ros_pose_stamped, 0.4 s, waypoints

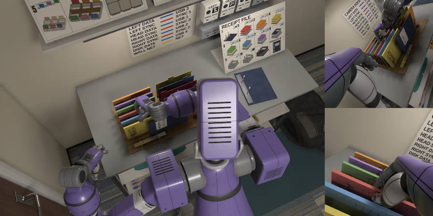R 515 203 148, 11 28 -95, 98 12 15, 2, tips 15 38 124, 24 55 126, 7 55 125, -10 40 63. L 240 420 301, 0 0 -100, -86 51 0, 96, tips 15 12 123, 21 -106 124, 4 -106 125, -13 -107 122. Base. Camera -165 235 1432, 45 -10 -89, -29 -96 -4
right_pose: {position: {x: 0.5148, y: 0.2034, z: 0.1484}, orientation: {x: -0.650, y: -0.745, z: -0.142, w: 0.050}}
right_gripper: {position: 0.0025}
right_thumb: {thumb_x: 0.0153, thumb_y: 0.0377, thumb_z: 0.1242}
right_index: {index_x: 0.0240, index_y: 0.0553, index_z: 0.1257}
right_middle: {middle_x: 0.0065, middle_y: 0.0550, middle_z: 0.1247}
right_ring: {ring_x: -0.0100, ring_y: 0.0403, ring_z: 0.0634}
left_pose: {position: {x: 0.2403, y: 0.4203, z: 0.3012}, orientation: {x: -0.497, y: 0.868, z: -0.001, w: 0.000}}
left_gripper: {position: 0.0960}
left_thumb: {thumb_x: 0.0151, thumb_y: 0.0120, thumb_z: 0.1231}
left_index: {index_x: 0.0211, index_y: -0.1057, index_z: 0.1242}
left_middle: {middle_x: 0.0040, middle_y: -0.1062, middle_z: 0.1253}
left_ring: {ring_x: -0.0125, ring_y: -0.1069, ring_z: 0.1215}
base: {forward: 0.0000, left: 0.0000, turn_left: 0.000}

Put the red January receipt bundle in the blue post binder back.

right_pose: {position: {x: 0.5157, y: 0.2035, z: 0.1725}, orientation: {x: -0.654, y: -0.744, z: -0.119, w: 0.069}}
right_gripper: {position: 0.0000}
right_thumb: {thumb_x: 0.0182, thumb_y: 0.0647, thumb_z: 0.1117}
right_index: {index_x: 0.0208, index_y: 0.0405, index_z: 0.1198}
right_middle: {middle_x: 0.0055, middle_y: 0.0428, middle_z: 0.1185}
right_ring: {ring_x: -0.0100, ring_y: 0.0408, ring_z: 0.0588}
left_pose: {position: {x: 0.2403, y: 0.4203, z: 0.3012}, orientation: {x: -0.497, y: 0.868, z: -0.001, w: 0.001}}
base: {forward: -0.0002, left: -0.0001, turn_left: 0.000}
